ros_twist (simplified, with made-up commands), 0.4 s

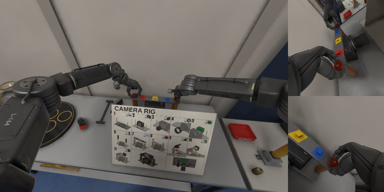R 626 -127 950, 0 0 -100, 100 1 0, 33, tips 12 17 104, 20 62 105, 5 62 105, -8 34 52, -18 32 47. L 630 123 950, 0 1 -100, -37 93 1, 33, tips 13 -17 104, 20 -63 105, 5 -62 105, -8 -34 52, -18 -33 48. Base. Camera 137 10 1428, 71 8 -70, 11 -99 0

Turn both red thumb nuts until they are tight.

right_twist: {linear: {x: -0.001, y: -0.004, z: -0.001}, angular: {x: -0.02, y: 0.00, z: 1.56}}
right_gripper: {position: 0.033}
right_thumb: {thumb_x: 0.000, thumb_y: 0.000, thumb_z: 0.000}
right_index: {index_x: 0.000, index_y: 0.000, index_z: 0.000}
right_middle: {middle_x: 0.000, middle_y: 0.000, middle_z: 0.000}
right_ring: {ring_x: 0.000, ring_y: 0.000, ring_z: 0.005}
right_little: {little_x: 0.001, little_y: 0.001, little_z: 0.003}
left_twist: {linear: {x: -0.006, y: -0.002, z: 0.000}, angular: {x: -0.01, y: 0.01, z: 1.56}}
left_gripper: {position: 0.033}
left_thumb: {thumb_x: 0.000, thumb_y: 0.000, thumb_z: 0.000}
left_index: {index_x: 0.000, index_y: 0.000, index_z: 0.000}
left_middle: {middle_x: 0.000, middle_y: 0.000, middle_z: 0.000}
left_ring: {ring_x: 0.000, ring_y: 0.000, ring_z: 0.006}
left_little: {little_x: 0.000, little_y: 0.000, little_z: 0.002}
cmd_vel: {linear: {x: 0.000, y: 0.000}, angular: {z: 0.000}}
